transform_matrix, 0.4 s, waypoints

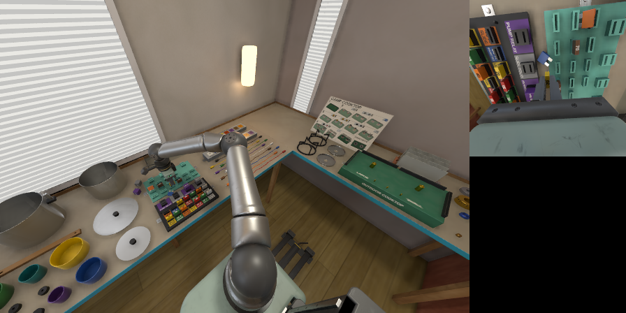R 623 19 86, 0 -1 -100, 100 -1 0, 7. Base. Camera -4 97 773, 56 -47 -68, -65 -76 0
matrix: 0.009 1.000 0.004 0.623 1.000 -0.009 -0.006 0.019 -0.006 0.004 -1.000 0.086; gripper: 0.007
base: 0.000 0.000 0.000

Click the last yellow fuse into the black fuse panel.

matrix: 0.009 1.000 -0.001 0.501 1.000 -0.009 -0.005 0.003 -0.005 -0.001 -1.000 0.098; gripper: 0.000
